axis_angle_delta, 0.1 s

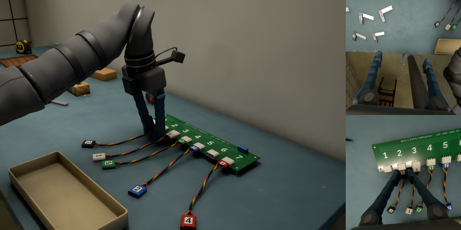R 661 -277 22, 17 -5 -98, -26 -96 1, 19. L 488 47 254, 0 0 -100, -38 -92 0, 124. Camera 121 -682 359, 77 50 -40, 55 -84 0

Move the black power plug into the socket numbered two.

right position: 1.1 -0.3 0.3; rotation: -0.02 -0.97 -0.22 1.0; gripper: 0.0
left position: 0.1 0.0 -0.1; rotation: 0.21 0.98 0.06 0.1
